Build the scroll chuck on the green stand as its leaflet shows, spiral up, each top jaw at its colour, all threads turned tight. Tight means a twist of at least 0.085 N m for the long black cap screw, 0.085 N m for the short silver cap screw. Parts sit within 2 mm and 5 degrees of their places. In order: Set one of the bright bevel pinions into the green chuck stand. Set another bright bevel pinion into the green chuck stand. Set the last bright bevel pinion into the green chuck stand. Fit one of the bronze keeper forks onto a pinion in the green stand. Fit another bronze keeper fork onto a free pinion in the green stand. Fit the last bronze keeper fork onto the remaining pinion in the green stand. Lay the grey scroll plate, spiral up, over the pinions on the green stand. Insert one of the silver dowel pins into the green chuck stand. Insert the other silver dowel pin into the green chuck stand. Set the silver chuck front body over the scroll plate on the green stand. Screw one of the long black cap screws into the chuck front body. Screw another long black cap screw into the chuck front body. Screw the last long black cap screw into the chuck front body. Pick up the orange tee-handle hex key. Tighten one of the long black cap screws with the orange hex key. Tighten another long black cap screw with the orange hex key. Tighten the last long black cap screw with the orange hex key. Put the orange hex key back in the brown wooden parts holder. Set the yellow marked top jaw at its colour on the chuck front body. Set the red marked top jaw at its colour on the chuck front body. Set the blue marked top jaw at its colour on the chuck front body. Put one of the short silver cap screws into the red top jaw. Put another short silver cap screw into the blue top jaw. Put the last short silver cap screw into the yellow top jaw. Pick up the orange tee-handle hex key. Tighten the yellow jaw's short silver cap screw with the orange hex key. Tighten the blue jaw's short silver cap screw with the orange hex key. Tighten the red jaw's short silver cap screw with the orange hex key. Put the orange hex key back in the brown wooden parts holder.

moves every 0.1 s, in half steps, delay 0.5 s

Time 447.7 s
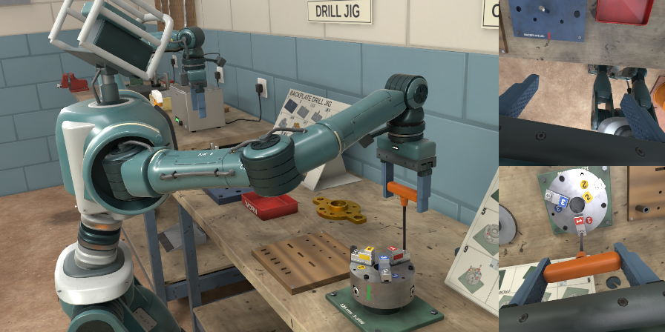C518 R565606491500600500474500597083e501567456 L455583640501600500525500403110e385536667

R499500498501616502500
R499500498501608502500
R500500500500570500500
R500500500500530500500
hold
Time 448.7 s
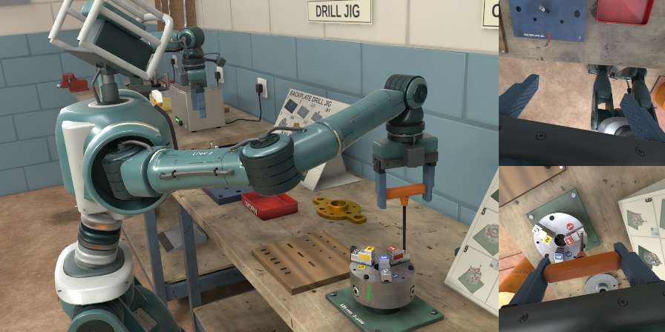C518 R565606491500600500598500518083e501567456 L455583640501600500525500403110e385536667

R499488498500484500500
R498474501500490500500
R495460506498474501500
R492456513497450500500e501474512
R491470521499420498500
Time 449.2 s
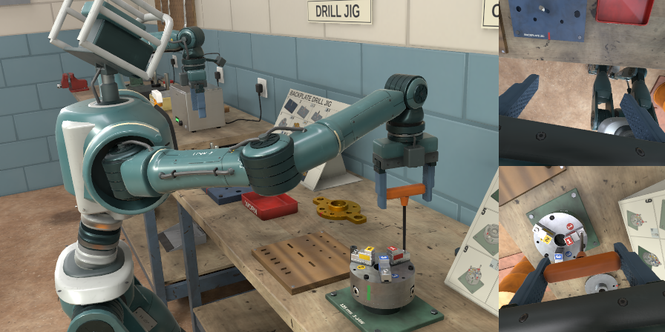C518 R565606491500600500597500524083e501567455 L455583640501600500525500403110e385536667

R487488526500398500500
R484500529500388500500
R485500530499386498500
R485500530499384498500
R485500530500384500500
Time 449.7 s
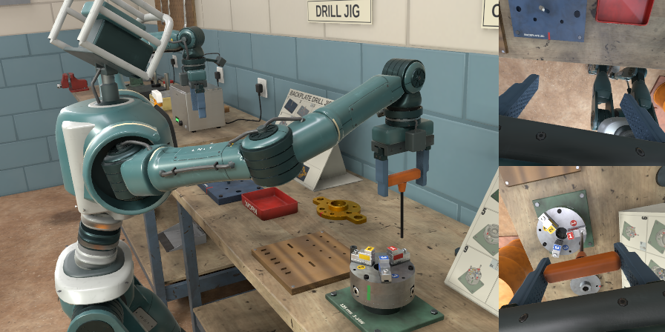C518 R563597494500600500582500557083e501563457 L455583640501600500525500403110e385536667

R484502529500384500500
R485504528499384498500
R485510528499384498500
R485514530498386501500e505504507
R485516530498386501500e505504507
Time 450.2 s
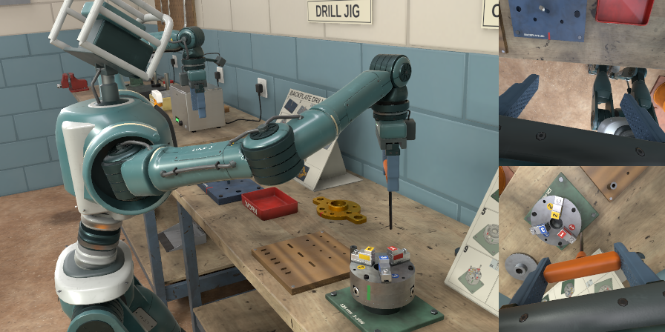C518 R559597501500600500494500600083e502564458 L455583640501600500525500403110e385536667

R485516530500384500500e505506507
R485518528500384500500e503510505
R485516528500384500500e505508507
R485516530500384500500e506508508
R485516530500386500500e507510510
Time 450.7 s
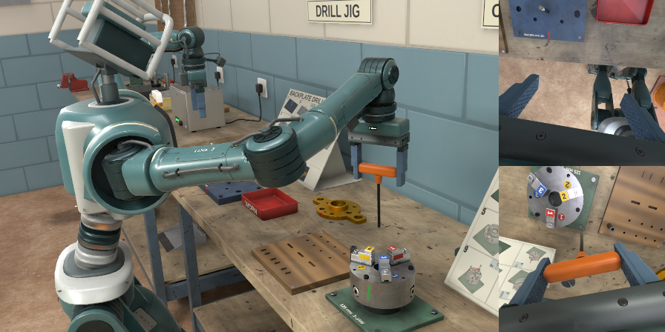C518 R555600509500600500411500547083e503565460 L455583640501600500525500403110e385536667

R485516530500386500500e504506509
R484518529500384500500
R484518529500384500500
R485516528500386500500
R487516526499392498500
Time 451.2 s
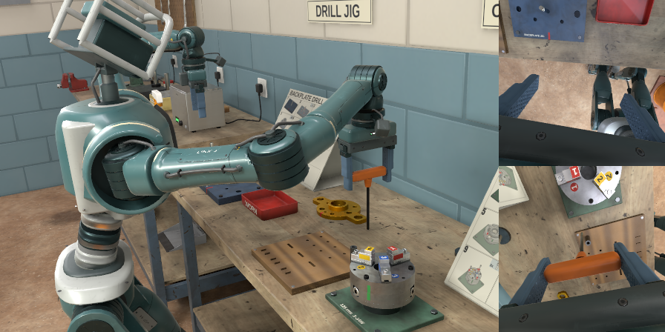C518 R551604517499600500415500447083e504568462 L455583640501600500525500403110e385536667

R487516524499404498500
R491528519498428501500
R494540512498452501500
R497538507500476500500
R498528501
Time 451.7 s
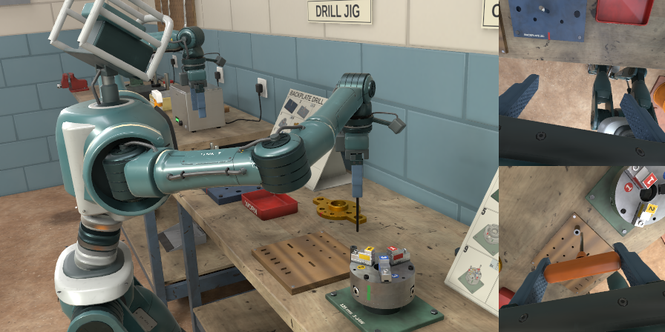C518 R547609524499600500500500400083e506570464 L455583640501600500525500403110e385536667

hold
hold
R502500499500500500500
hold
R500500500
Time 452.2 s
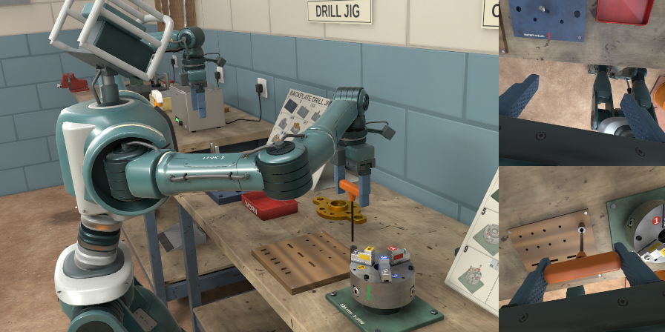C518 R546617527499600499538500408083e506574465 L455583640501600500525500403110e385536667

hold
R500504500
R503508500501500502500
R504510499
R504508499
R502510499
R500512500
R500510500
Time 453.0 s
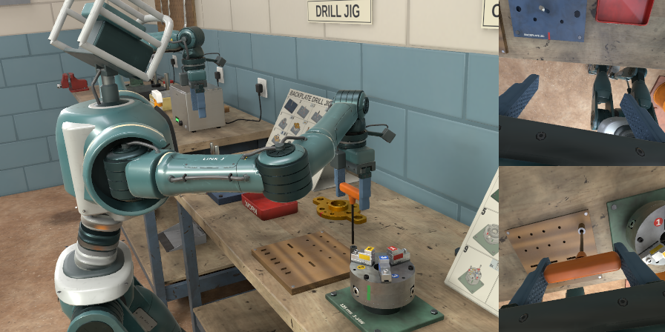C518 R546618527499600499538500408083e506575465 L455583640501600500525500403110e385536667

hold
R500500500
hold
hold
hold
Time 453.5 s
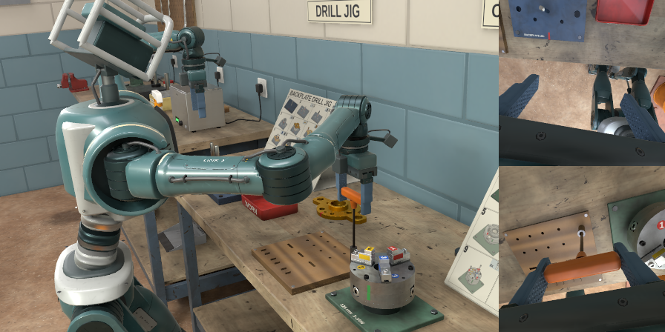C518 R547621527499600500538500407083e506576465 L455583640501600500525500403110e385536667

hold
R500498500
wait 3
R500506500
R500516500
R500530500
R500542500
R500544500
R500540500
R503526500
